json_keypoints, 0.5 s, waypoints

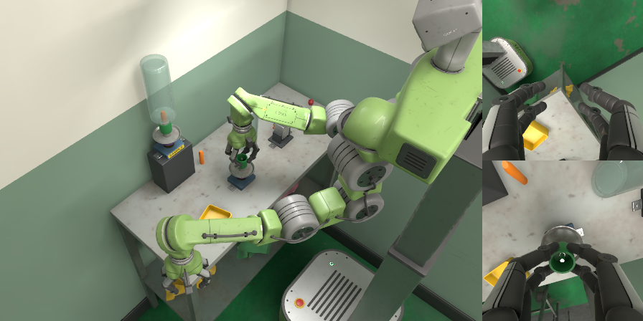R 489 136 118, 0 0 -100, -30 -95 0, 10, tips 20 -12 145, 18 14 145, -18 17 146, -18 -18 145. L 297 571 131, 0 0 -100, 56 83 0, 53, tips 18 35 146, 18 -34 146, -18 -34 146, -18 34 146. Base. Camera -117 832 1178, 43 -49 -76, -75 -67 1
{"right": {"points": [489.7, 135.6, 237.5, 494.0, 150.1, 117.5, 484.9, 121.6, 117.5], "thumb": [20.4, -11.9, 145.4], "index": [18.4, 14.0, 145.5], "middle": [-18.4, 16.9, 145.5], "ring": [-18.4, -18.2, 145.5]}, "left": {"points": [297.6, 571.4, 250.7, 317.9, 601.6, 130.7, 277.0, 541.1, 130.8], "thumb": [18.3, 34.6, 146.1], "index": [18.4, -34.4, 146.2], "middle": [-18.4, -34.1, 146.4], "ring": [-18.4, 34.5, 146.4]}, "base": [0.0, 0.0, 0.000]}

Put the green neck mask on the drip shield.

{"right": {"points": [490.3, 136.4, 241.5, 499.8, 168.3, 121.5, 480.0, 104.8, 121.5], "thumb": [18.8, -30.8, 146.7], "index": [18.4, 30.5, 146.7], "middle": [-18.4, 30.0, 146.8], "ring": [-18.4, -29.6, 147.0]}, "left": {"points": [297.7, 571.2, 250.8, 318.2, 601.7, 130.8, 276.9, 540.7, 130.9], "thumb": [18.4, 35.0, 146.1], "index": [18.4, -34.3, 146.2], "middle": [-18.4, -34.5, 146.4], "ring": [-18.4, 34.3, 146.4]}, "base": [0.0, -0.1, 0.000]}
